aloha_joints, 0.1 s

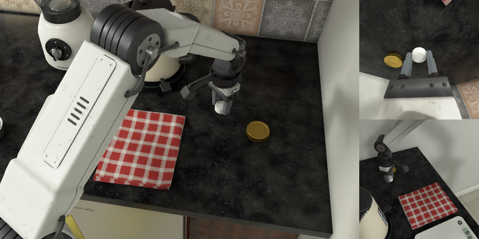R joints -17 48 83 0 49 17, 621 155 958, 0 0 -100, 0 100 0, 29. Camera 181 -293 1681, 36 51 -78, 82 -58 -1
[-0.294, 0.842, 1.442, 0.001, 0.856, 0.292, 0.43]

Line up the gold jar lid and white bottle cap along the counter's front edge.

[-0.274, 0.823, 1.478, 0.001, 0.839, 0.272, 0.29]
